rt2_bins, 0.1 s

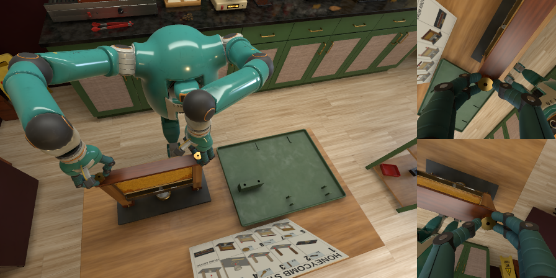R 506 -327 1168, 0 0 -100, 38 -92 -1, 17, tips 0 -16 144, 12 17 146, -12 18 146. L 503 -33 1166, 0 0 -100, -86 -50 0, 17, tips 0 18 144, 12 -17 146, -12 -16 145. Base. Camera 789 -107 1742, -50 18 -85, 25 97 6

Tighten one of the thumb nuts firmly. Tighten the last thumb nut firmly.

0 128 128 128 128 128 85 251 128 128 128 128 128 128 128 128 128 128 129 128 128 128 87 251 128 128 128 128 128 128 128 128 128 128 128 128
